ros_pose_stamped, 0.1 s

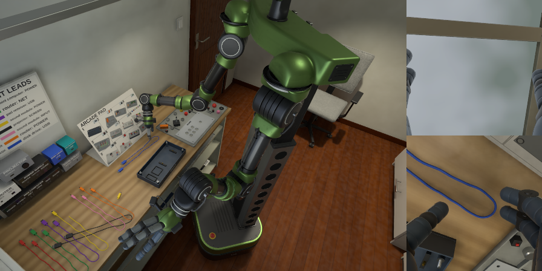R 490 -379 58, -1 0 -100, -14 -99 0, 57, tips 0 -38 145, 12 36 147, -12 36 147. L 565 487 505, 87 48 -13, -11 -6 -99, 126, tips 0 75 145, 12 -74 147, -12 -74 147. Base. Camera 484 739 1184, -21 -66 -72, -97 23 7
right_pose: {position: {x: 0.4898, y: -0.3785, z: 0.0583}, orientation: {x: -0.998, y: 0.069, z: 0.003, w: 0.000}}
right_gripper: {position: 0.0567}
right_thumb: {thumb_x: 0.0000, thumb_y: -0.0377, thumb_z: 0.1454}
right_index: {index_x: 0.0115, index_y: 0.0361, index_z: 0.1467}
right_middle: {middle_x: -0.0115, middle_y: 0.0362, middle_z: 0.1468}
left_pose: {position: {x: 0.5653, y: 0.4866, z: 0.5049}, orientation: {x: -0.645, y: 0.383, z: -0.337, w: 0.569}}
left_gripper: {position: 0.1261}
left_thumb: {thumb_x: 0.0000, thumb_y: 0.0752, thumb_z: 0.1454}
left_index: {index_x: 0.0115, index_y: -0.0741, index_z: 0.1465}
left_middle: {middle_x: -0.0115, middle_y: -0.0741, middle_z: 0.1465}
base: {forward: 0.0000, left: 0.0000, turn_left: 0.000}

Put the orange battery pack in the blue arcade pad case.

right_pose: {position: {x: 0.4576, y: -0.4063, z: 0.0607}, orientation: {x: -0.946, y: 0.325, z: 0.003, w: 0.001}}
right_gripper: {position: 0.0612}
right_thumb: {thumb_x: 0.0000, thumb_y: -0.0398, thumb_z: 0.1453}
right_index: {index_x: 0.0115, index_y: 0.0386, index_z: 0.1467}
right_middle: {middle_x: -0.0115, middle_y: 0.0387, middle_z: 0.1468}
left_pose: {position: {x: 0.5649, y: 0.4866, z: 0.5050}, orientation: {x: -0.645, y: 0.383, z: -0.337, w: 0.569}}
